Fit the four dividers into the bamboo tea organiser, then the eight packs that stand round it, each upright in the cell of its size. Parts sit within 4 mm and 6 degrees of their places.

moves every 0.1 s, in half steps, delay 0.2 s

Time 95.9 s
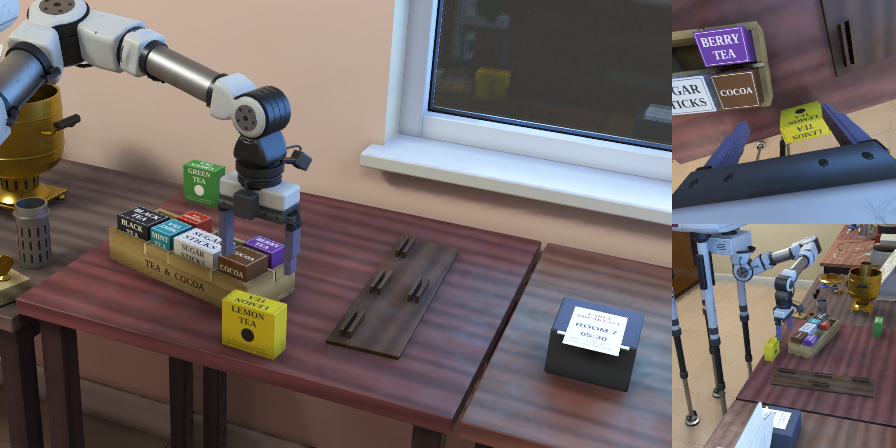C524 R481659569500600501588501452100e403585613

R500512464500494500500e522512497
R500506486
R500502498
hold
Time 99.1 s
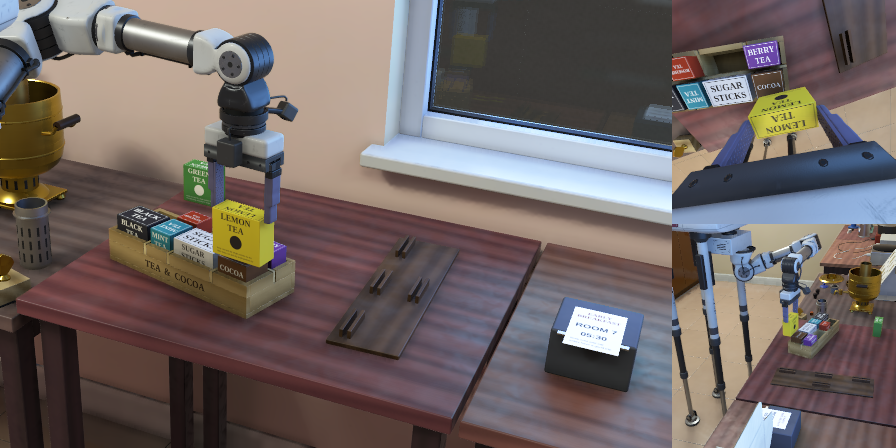C524 R474643583500600500585500448087e390584615

R473502597502506500500
R481508570502504500500e473522506
R487512545500504500500e483518505
R495510523e496510503
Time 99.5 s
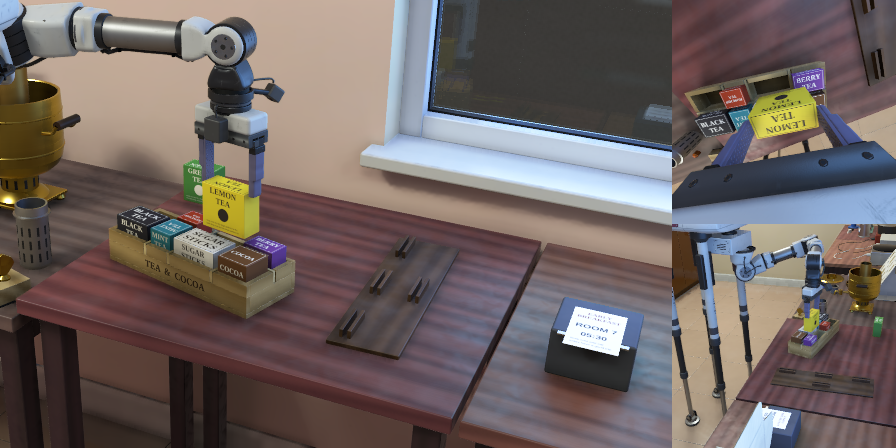C524 R467643607500600500582500442087e377589617

R499504508
R500502500502500500500
hold
hold
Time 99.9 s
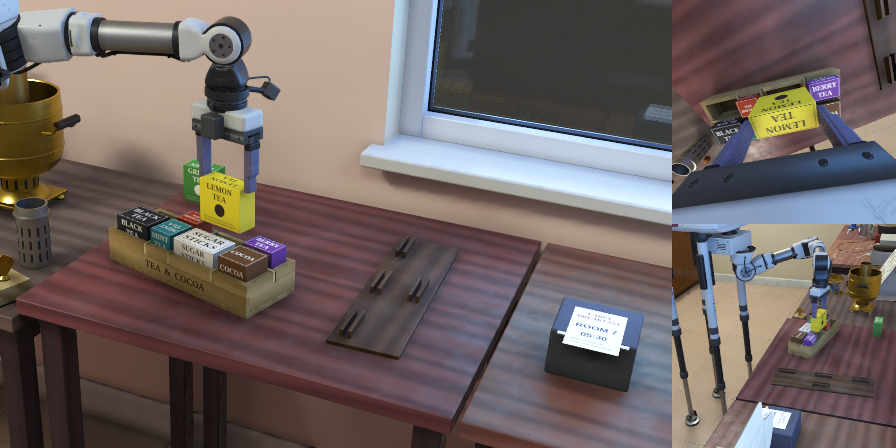C524 R466645613500600500581499441087e375591618

R502510498500500502500
R501524496499500504500
R502534498
R500538500
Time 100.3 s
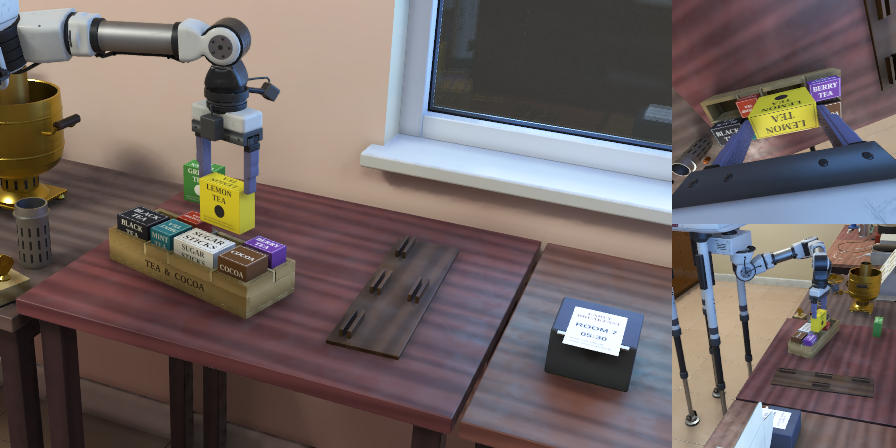C524 R465646613500600500581500441087e375591618

R500538500
R500536500
R500538500
R500538500
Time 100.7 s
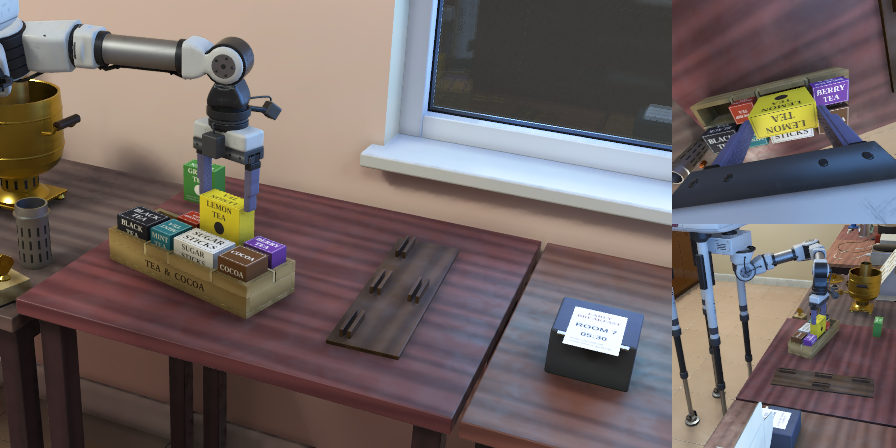C524 R466653613499600500581501441087e376595619

R500534500
R500530500
R500522500
R500514500
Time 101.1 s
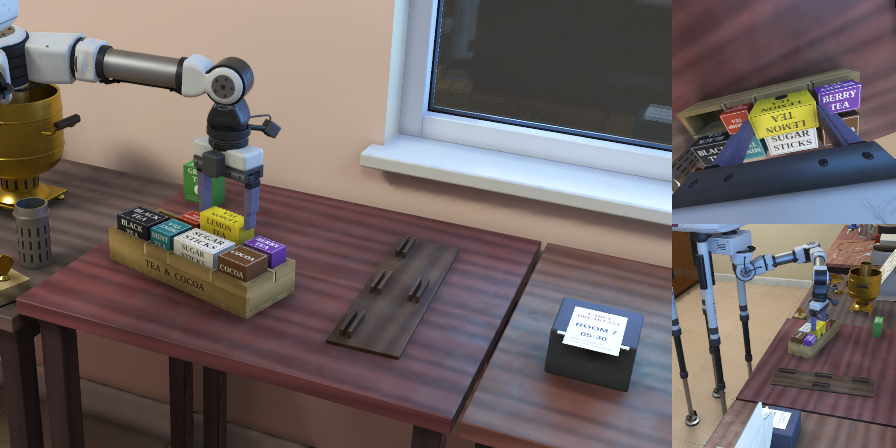C524 R465661613499600500581501441087e376598620

R500506500
hold
hold
R500500500500500500509
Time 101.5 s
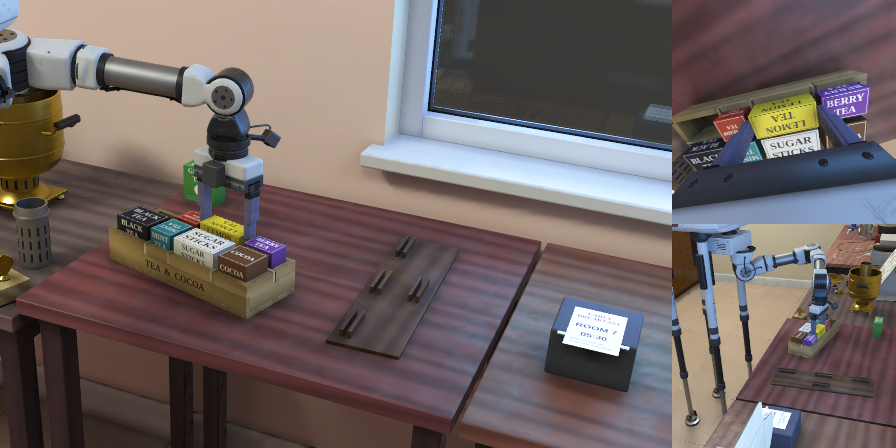C524 R466665613499600500581501441087e377600620

hold
hold
hold
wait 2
R500496502
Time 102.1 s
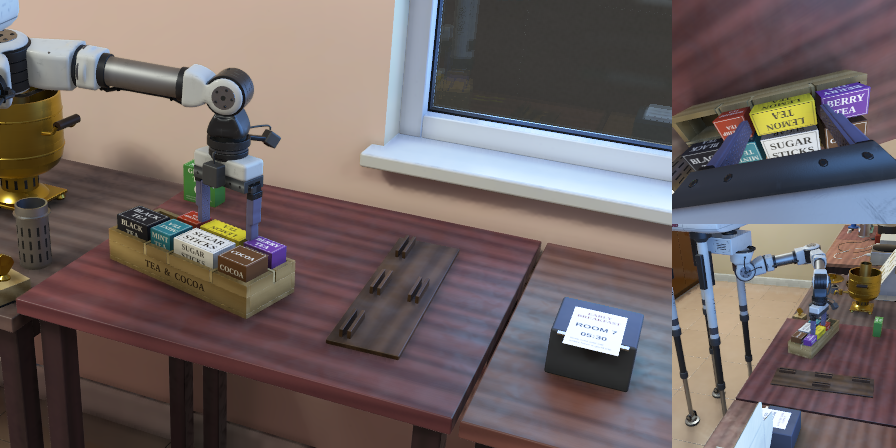C524 R466665613499600500581501441096e377600620

R499474508
R495454521500498498490
R485454559500496498500
R477466599500494498500
R470482622500492500500
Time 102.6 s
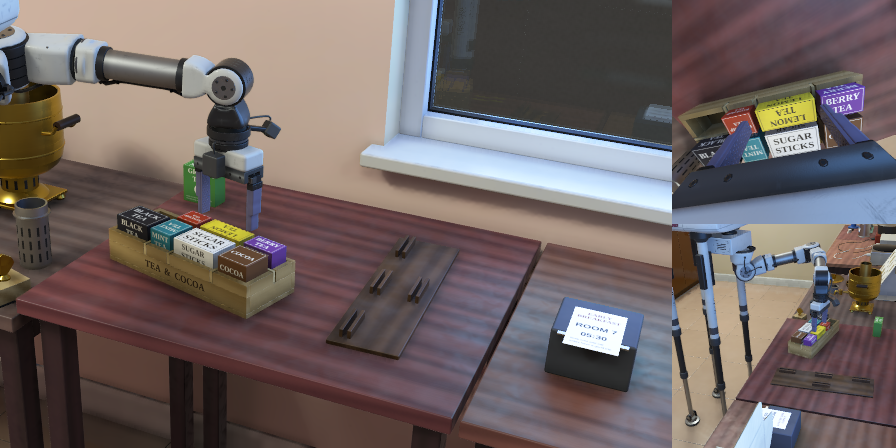C524 R465660615499600500581501441096e376598619

R469492626502492500500
R469498626502492500500
R469500626500490500500
R469502624500490500500
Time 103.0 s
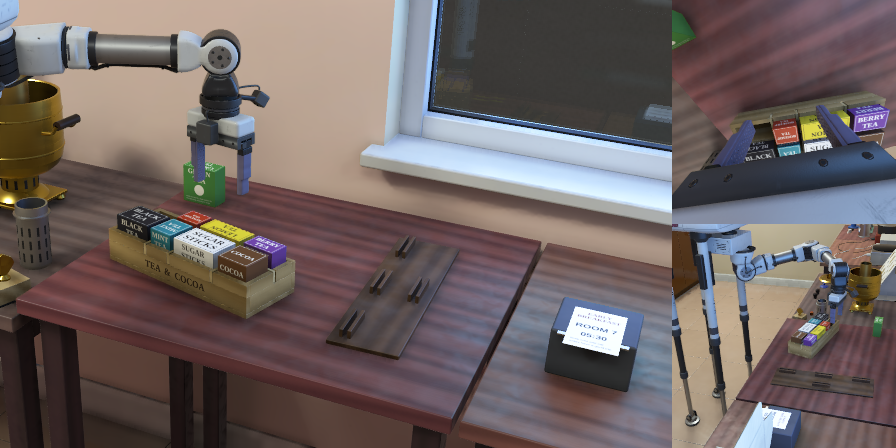C524 R459655638500600499584500445086e371597619

R469502624502492500500
R471504626502492500500
R471506624502492500500
R475514609502494500500
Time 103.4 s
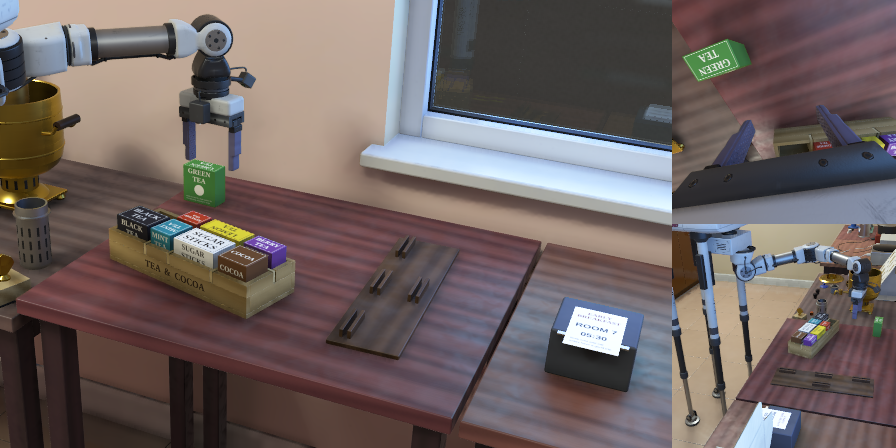C524 R452655664500600499587499451086e374600620

R480524590502494502500
R488532563
R494532537502496500500
R499520516502498500500
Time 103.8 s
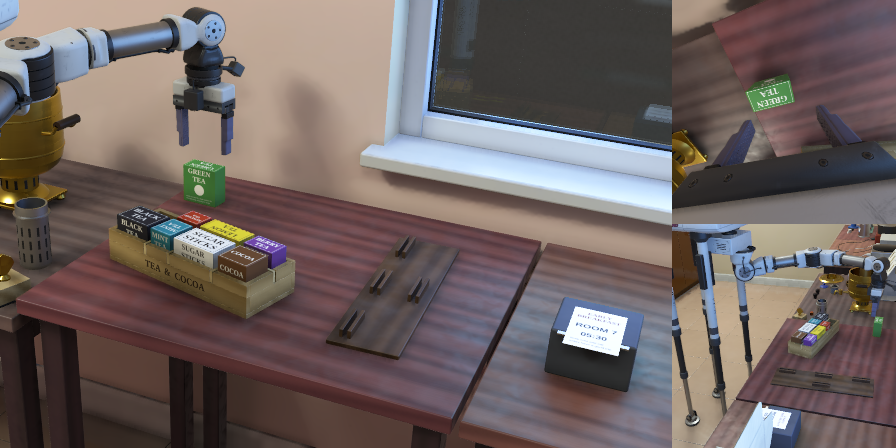C524 R446657687500600499590500455086e387604620

hold
R502500500
hold
R500504500
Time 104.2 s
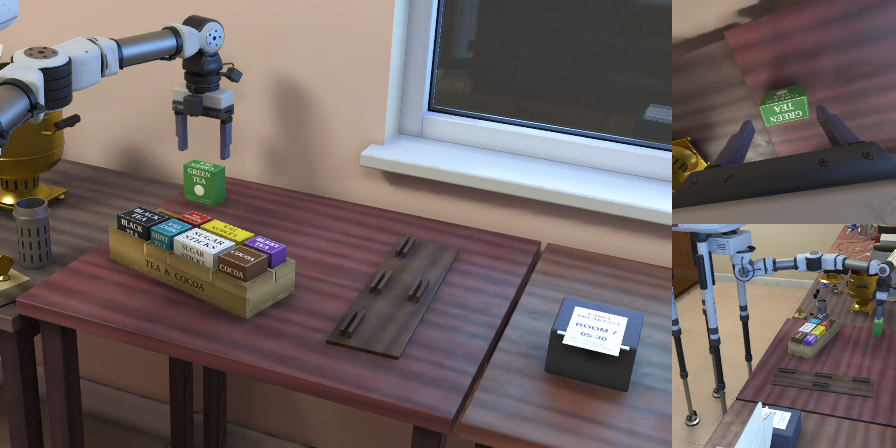C524 R445661692500600499590500457086e392606620

R500514500
R500524498
R500528498
R500526500
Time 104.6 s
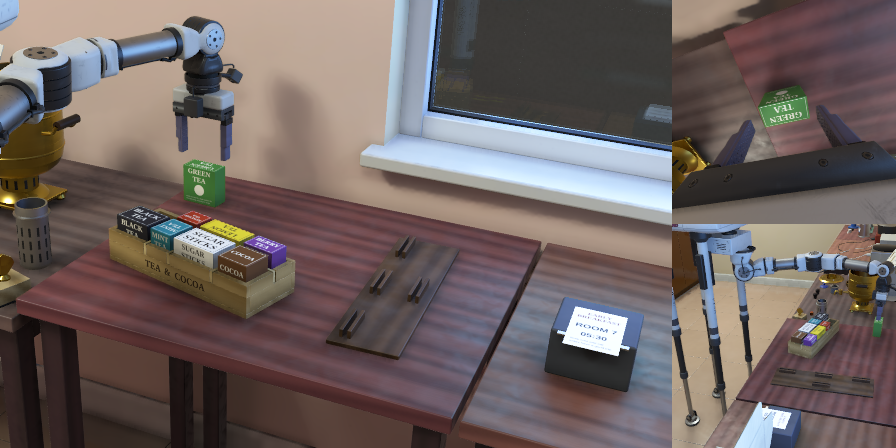C524 R445662692500600500590500457086e391607620

R500520500
R500512500
R500506500
hold
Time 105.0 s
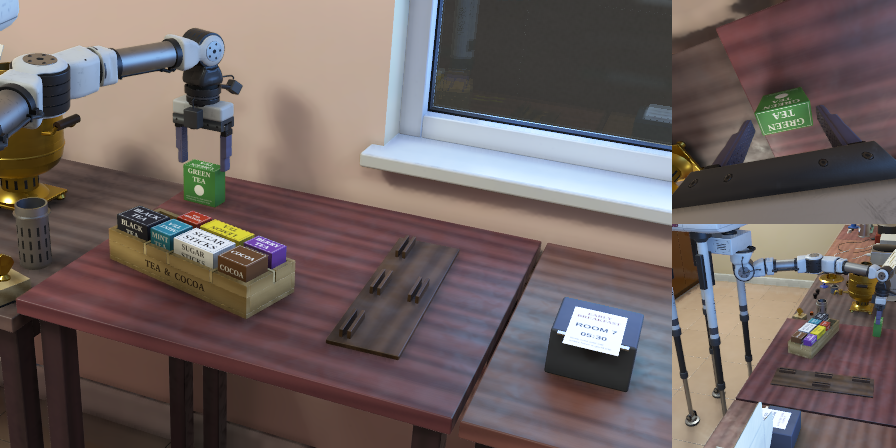C524 R445668692500600500590500457086e391609620

R502500500502498500485
hold
R500500500500500500500
R500500500
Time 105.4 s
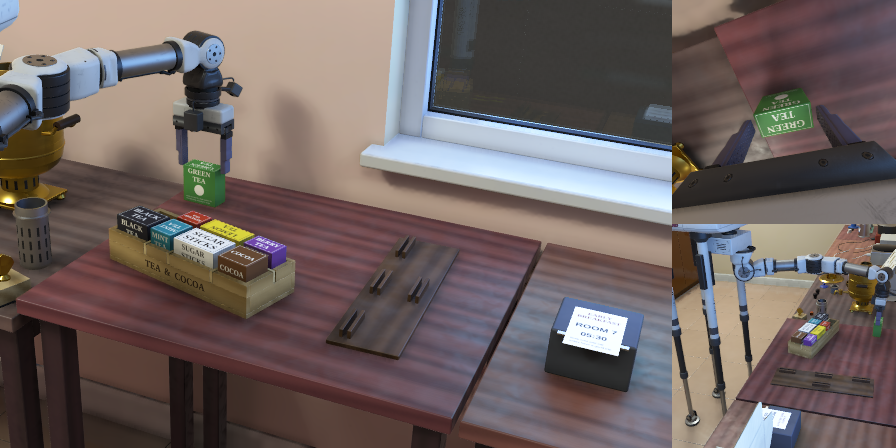C524 R445668692500600500590500457086e390610620

hold
hold
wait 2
R500472498500502500500
R499442494
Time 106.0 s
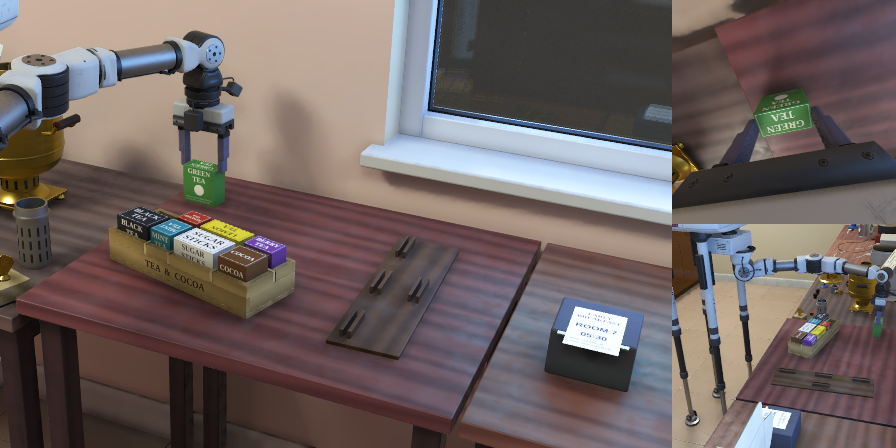C524 R445668692500600500590500457073e390610620

R496410476500506498500
R493398453500508498500
R486410423500510500500
R482434400498510500500
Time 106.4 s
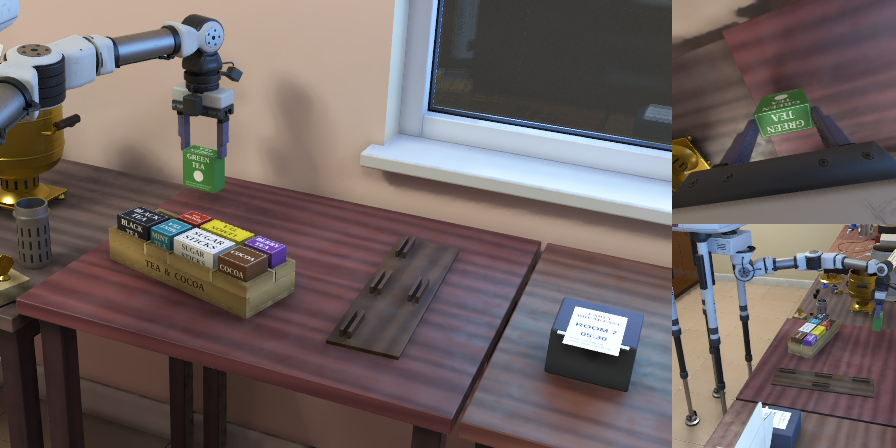C524 R445658690500600500589500455073e388604620

R480462382498510500500
R481482376498510500500e408484484
R480494372498510500500
R480498374498510500500
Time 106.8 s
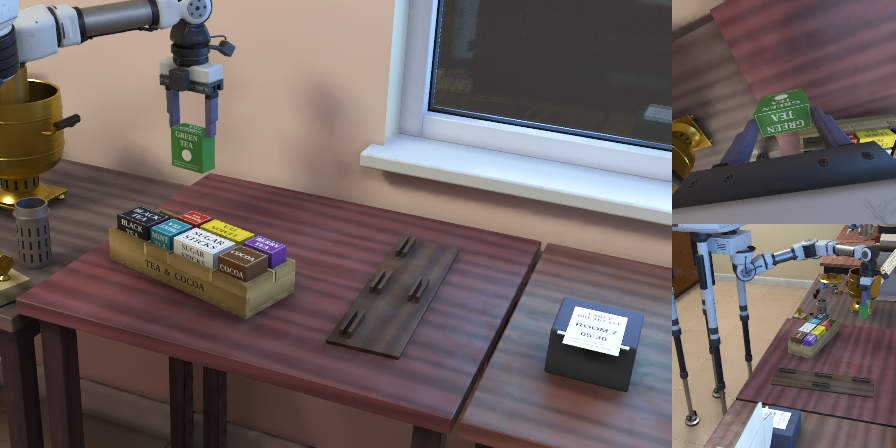C524 R442643670501600501586500449073e369594618

R480500386498508500500
R483504403498508500500
R489510429
R495514452498504500500
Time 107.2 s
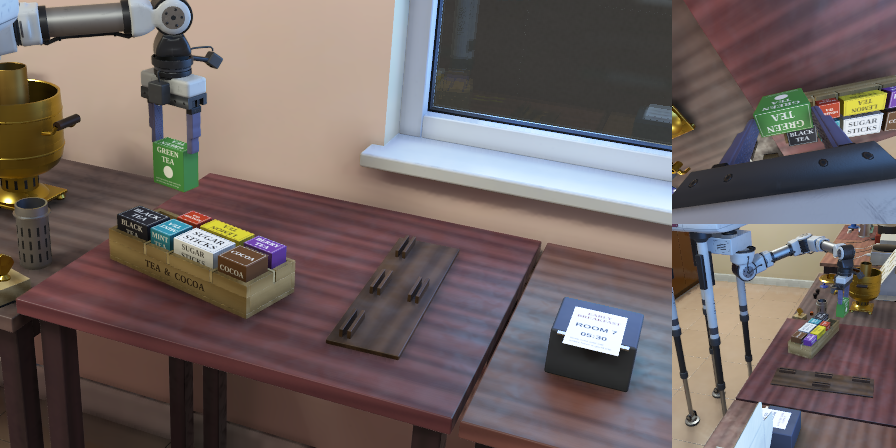C524 R439642647500600501583500444073e353592614

R496510476
R499504492
hold
hold
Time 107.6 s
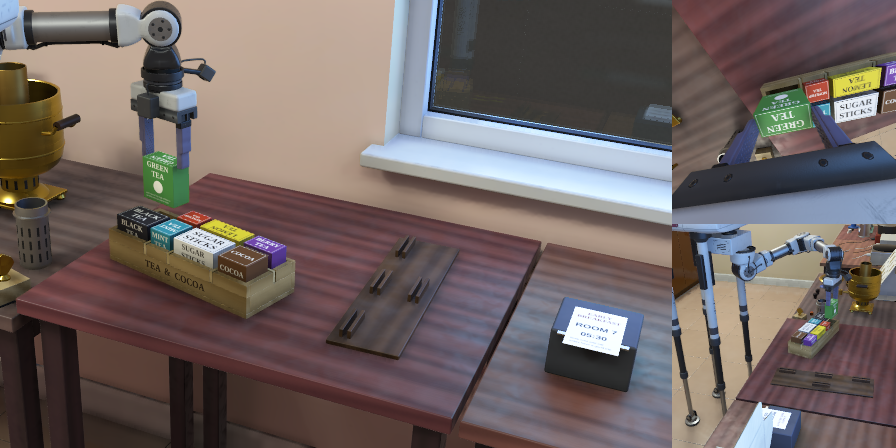C524 R437644634500600500580500440073e349591612

R500512500
R500524498500498502500
R500536498
R502540498
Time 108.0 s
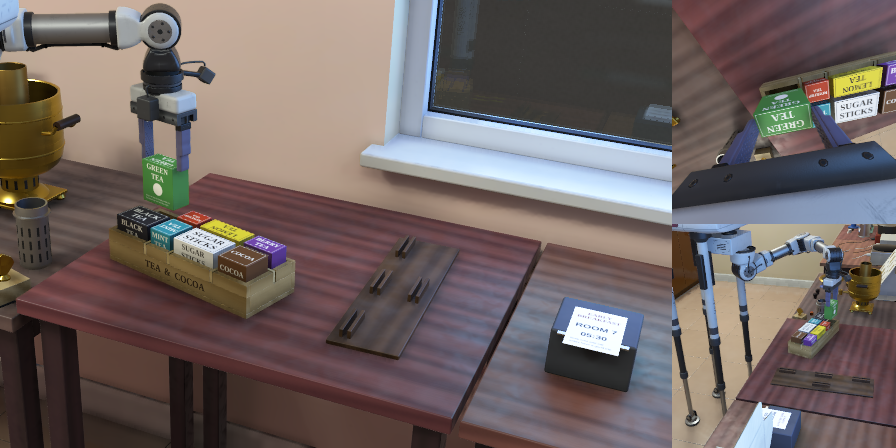C524 R437645634500600500580500441073e349592612

R500540500
R500538500
R500536500
R500536500
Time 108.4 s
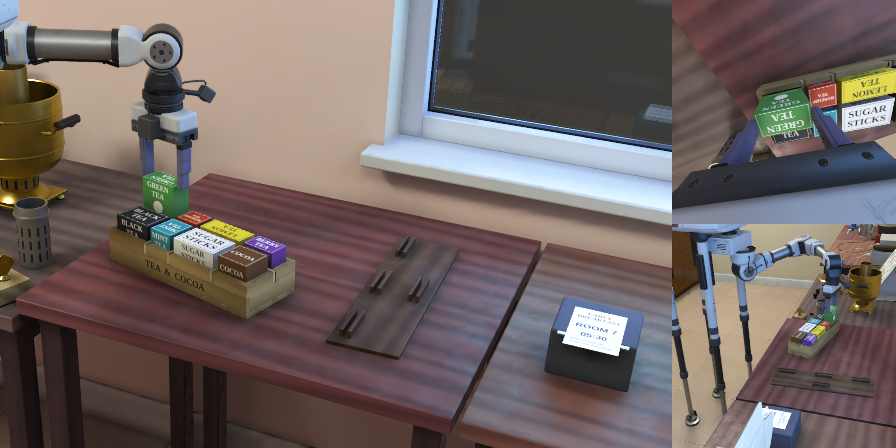C524 R437654633499600500581501441073e349595613

R500536500
R500532500
R500522502
R500514500
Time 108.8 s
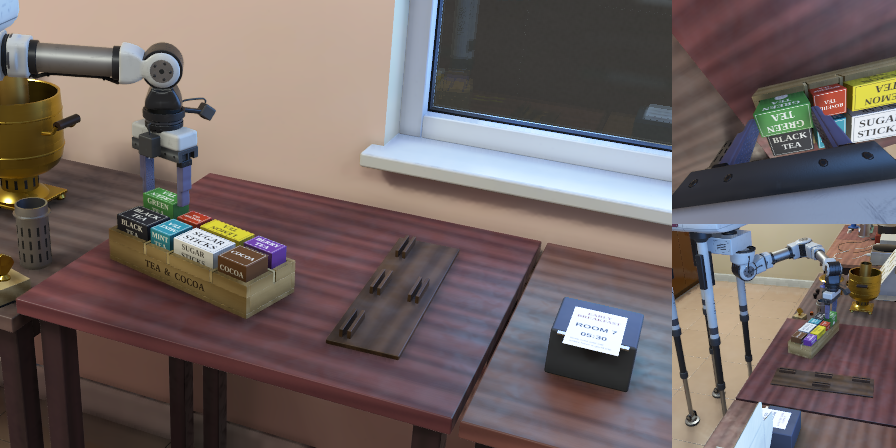C524 R437662633499600500581501441073e349599614

hold
R500502500
hold
hold
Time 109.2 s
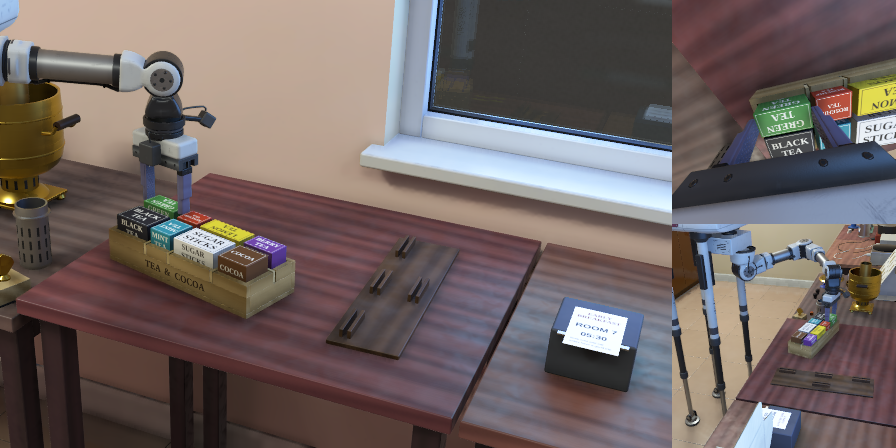C524 R437665634499600500581501441073e349600614

R500500500500500500509
hold
hold
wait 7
R500488500
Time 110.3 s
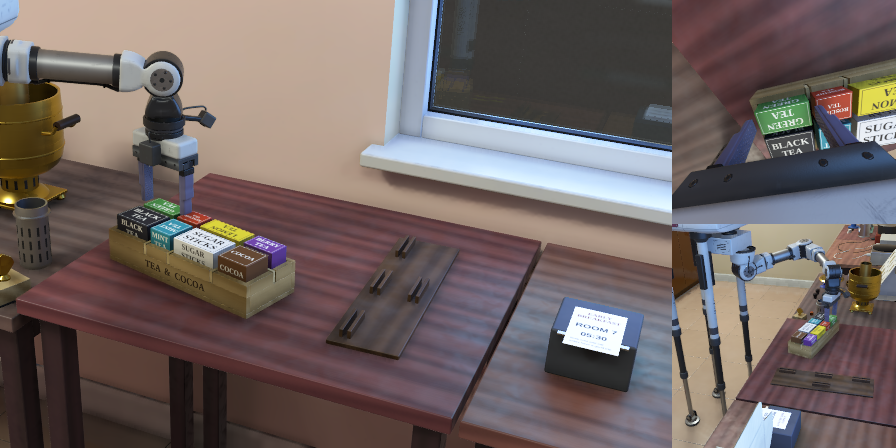C524 R437665634499600500581500441082e349600614

R500468500
R500444500
R500426500e499472494
R500420500
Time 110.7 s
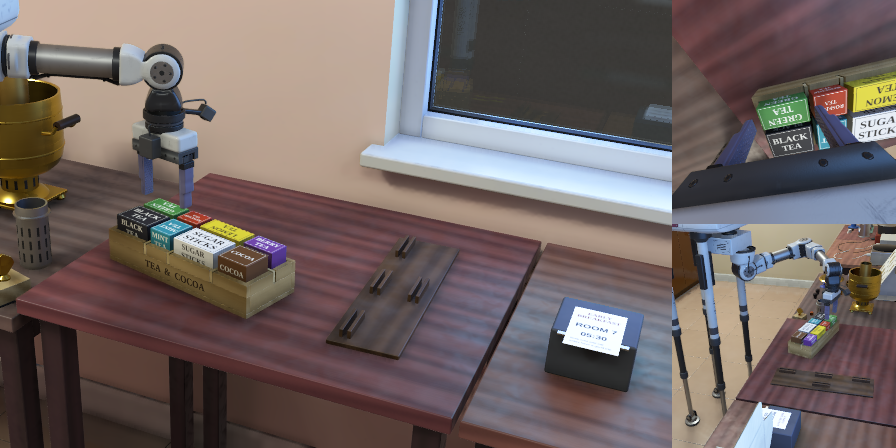C524 R437660634499600500581501441082e349599614

R500426500
R500442500
R500456500
R500474500
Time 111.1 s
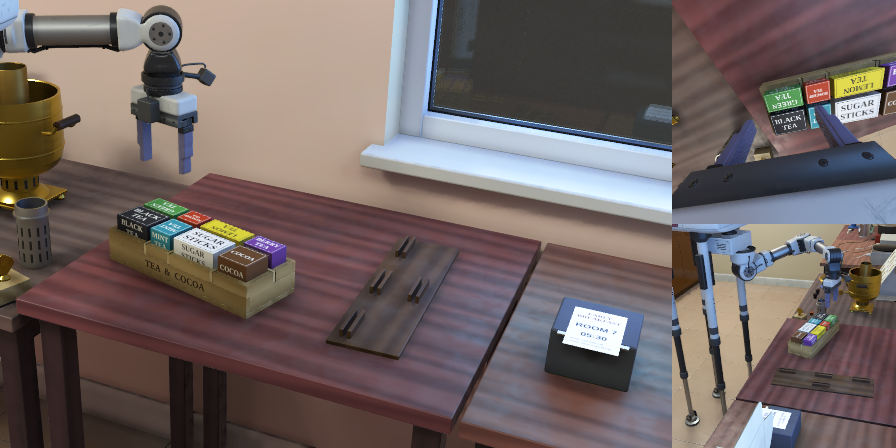C524 R437644634500600500581501441082e349592613

hold
R500498500
hold
hold
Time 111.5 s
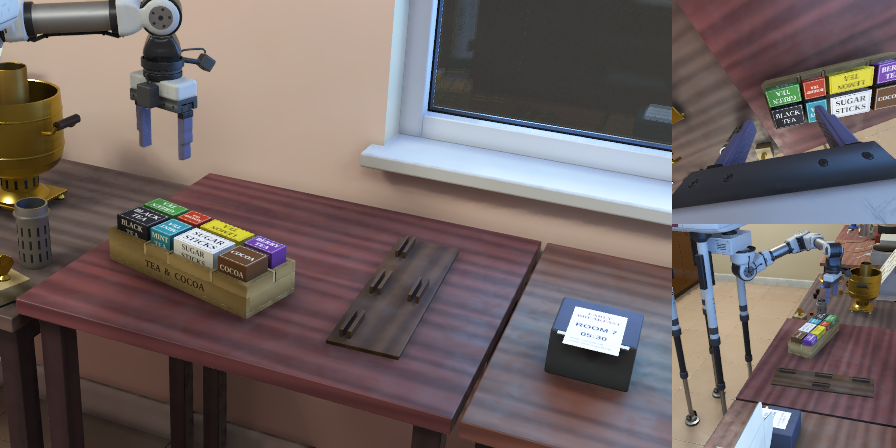C524 R437640633499600500581500441082e350589612

hold
hold
hold
hold
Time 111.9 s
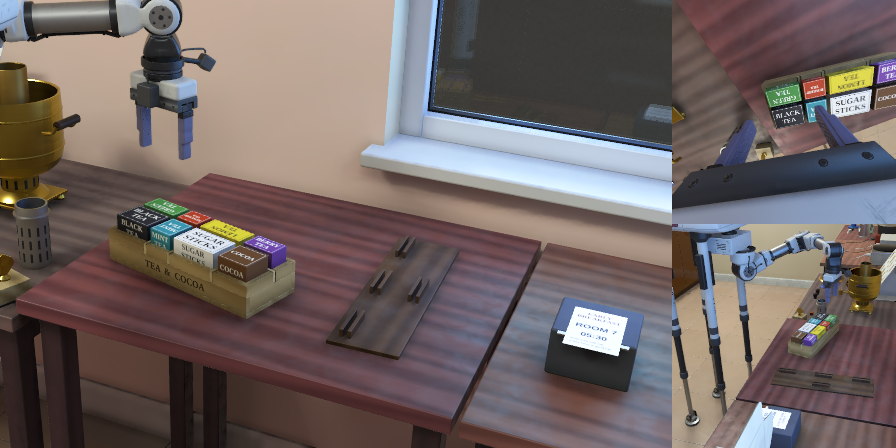C524 R437640634499600500581501441082e350589612

hold
hold
hold
hold
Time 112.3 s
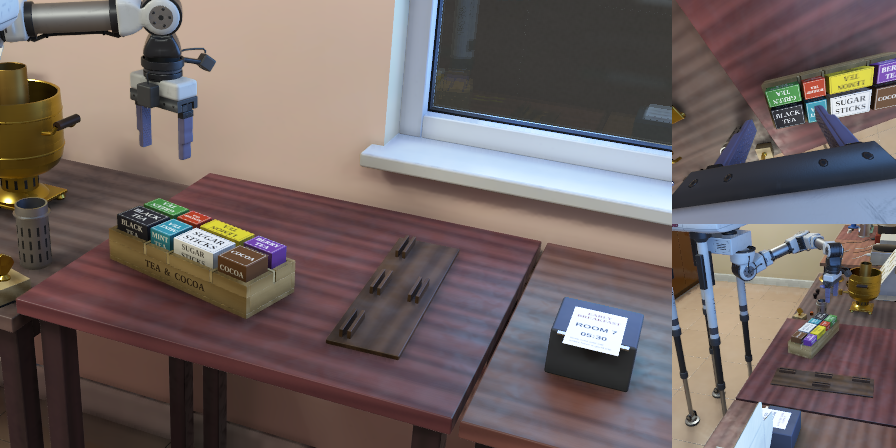C524 R437640634499600500581501441082e350589612

done
